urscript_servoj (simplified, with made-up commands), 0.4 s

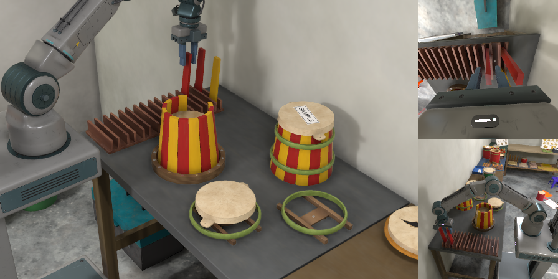R joints -7 52 11 68 -11 68 -69, 663 136 160, -11 -5 -99, 99 -3 -11, 32. Torso joints 524. Camera -479 -1368 1071, 53 65 -54, 78 -63 1
servoj([-0.1270, 0.9043, 0.1924, 1.1909, -0.1896, 1.1803, -1.2008])
rq_move(181)
set_torso([0.524])

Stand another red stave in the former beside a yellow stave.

servoj([-0.1268, 0.9029, 0.1925, 1.1902, -0.1893, 1.1817, -1.2011])
rq_move(248)
